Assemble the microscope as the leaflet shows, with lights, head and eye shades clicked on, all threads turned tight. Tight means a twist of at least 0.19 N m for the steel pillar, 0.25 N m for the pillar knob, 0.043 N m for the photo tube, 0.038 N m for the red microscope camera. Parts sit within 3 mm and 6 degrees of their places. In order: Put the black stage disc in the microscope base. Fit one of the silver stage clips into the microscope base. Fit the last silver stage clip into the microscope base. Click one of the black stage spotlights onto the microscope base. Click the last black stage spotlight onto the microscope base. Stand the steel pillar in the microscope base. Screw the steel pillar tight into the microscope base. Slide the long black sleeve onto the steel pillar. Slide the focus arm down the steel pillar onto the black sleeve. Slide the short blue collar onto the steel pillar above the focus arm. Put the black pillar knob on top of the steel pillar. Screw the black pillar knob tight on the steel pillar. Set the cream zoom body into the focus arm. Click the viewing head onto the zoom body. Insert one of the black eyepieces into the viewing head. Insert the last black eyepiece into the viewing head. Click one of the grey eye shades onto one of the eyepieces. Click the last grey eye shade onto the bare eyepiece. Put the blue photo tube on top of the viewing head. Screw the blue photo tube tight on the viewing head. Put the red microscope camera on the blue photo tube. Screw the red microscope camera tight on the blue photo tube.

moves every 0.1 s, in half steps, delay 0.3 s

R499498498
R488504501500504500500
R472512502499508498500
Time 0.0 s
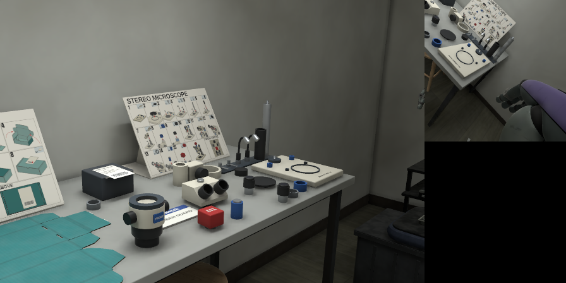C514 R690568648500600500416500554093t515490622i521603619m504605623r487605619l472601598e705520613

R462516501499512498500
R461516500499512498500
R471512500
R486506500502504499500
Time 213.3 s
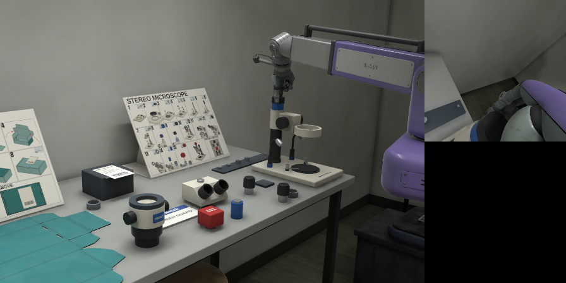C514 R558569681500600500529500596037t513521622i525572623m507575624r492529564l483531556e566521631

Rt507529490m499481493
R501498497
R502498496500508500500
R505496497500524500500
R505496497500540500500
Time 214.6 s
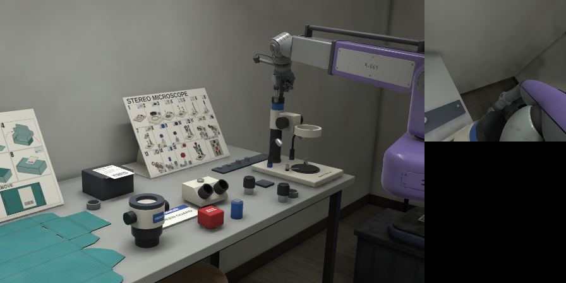C514 R558569681499600500526500597037t516520622i525572623m506574623r492529564l483531556e566521631

R507496495501548497500
R503496498500494500500
Rt513529490i496484496m498479492
hold
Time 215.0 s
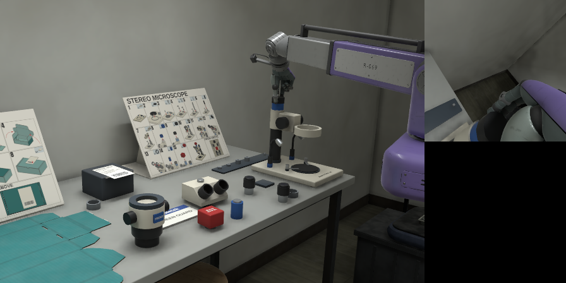C514 R558569681500600500540500592037t513521622i525572623m507575623r492529564l483531556e563521632

R502498499
R501496497500504500500
Rt507524493i497488498m499484495
Rt503509498i499495499m500494498r500500499
R503496498500504500500t501500500i500501500m500501500r500500499l500500499
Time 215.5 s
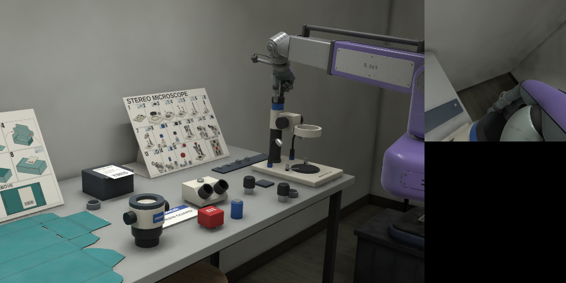C514 R558569681499600500533500595037t516520622i525572623m506574623r492529564l483531556e564521632

Rt501499500r499500500l500500499
Rr499500500l500500501
Rt501499500i499500500m500500499r500500501l500500501
Rt501498500i500502500m500502500r501500500
Rt500494500i499506500m500506500r500500503l500500504
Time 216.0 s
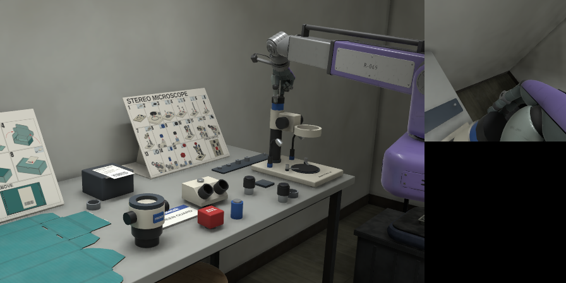C514 R558569681499600500534501594042t515518622i525574623m507576623r492529564l483531556e564520632

Rt500493500i499511500m500508500r500501505
Ri499508500r499501505l500500506
Rl500501509
Rt499500500r499501507l500501508
Rr500501507l500501506
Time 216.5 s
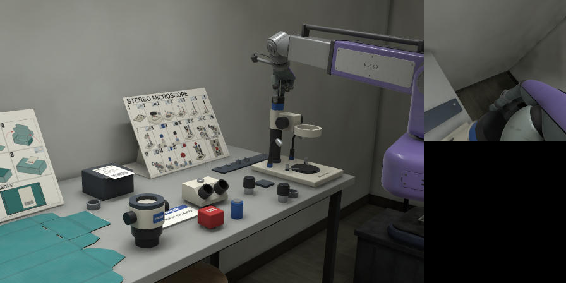C514 R558569681499600500534501594056t516512622i524583623m507583623r492529569l482531560e564520632

Rr500501503l500500504
R501492497r500501502l500501502
R501474497l500501502
R497460492t500497500i500503500m500503500
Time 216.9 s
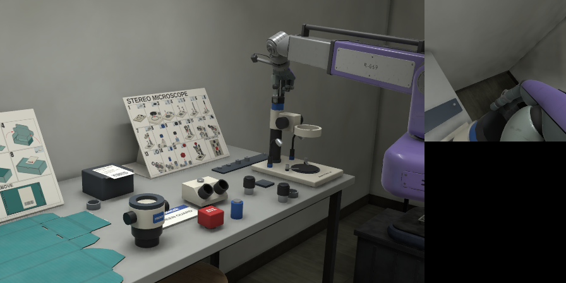C514 R558569681499600500534501594058t515511622i524584623m507585623r491531577l482532568e564520632

R489454481t500493500i500506500m500506500
R477460460500496500500t500490500i500509499m500509500
R462472434500492500500t500489500i500509498m500510500
R449488411500488500500t500489500i500510498m500511500
